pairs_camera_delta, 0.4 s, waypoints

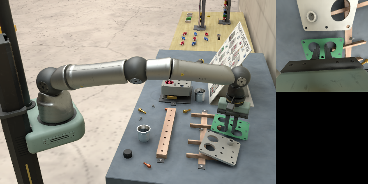R 353 142 1255, -1 87 48, -93 -19 31, 15. Base. Camera 746, -4 -88 -47

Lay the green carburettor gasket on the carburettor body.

position x=-9 y=-60 z=-20 rotation rx=-0.3 ry=+7.9 rz=+3.9 grip=-5 | base forward=+0 left=+0 turn_left=+0.0
